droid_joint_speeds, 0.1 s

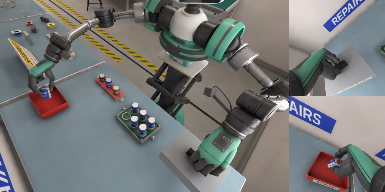R joints 84 44 -76 71 -120 43 -137, 728 -243 931, 21 21 -95, 98 -9 20, 26, tips 16 26 124, 24 66 126, 7 68 126, -10 43 56, -22 42 51. L joints 43 73 -16 105 69 -77 18, 526 401 1008, -1 1 -100, -100 3 1, 10, tips 15 -33 124, 24 -58 126, 5 -58 126, -12 -59 122, -28 -54 109. Torso joints 229. Base. Camera 785 361 1453, -53 -41 -74, -69 71 10

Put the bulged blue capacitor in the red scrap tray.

[-0.15, -0.05, -0.03, -0.12, -0.05, -0.22, 0.01, 0.88, -0.007, -0.032, 0.021, 0.005, 0.017, 0.010, 0.001, 0.015, 0.010, 0.000, 0.000, 0.000, 0.000, 0.000, 0.000, 0.00, 0.00, 0.00, 0.00, 0.00, 0.00, 0.00, 1.00, 0.000, 0.025, 0.018, -0.001, -0.022, 0.012, 0.002, -0.015, 0.005, 0.000, 0.000, 0.000, 0.000, 0.000, 0.000, 0.000, 0.000, 0.000, 0.00]
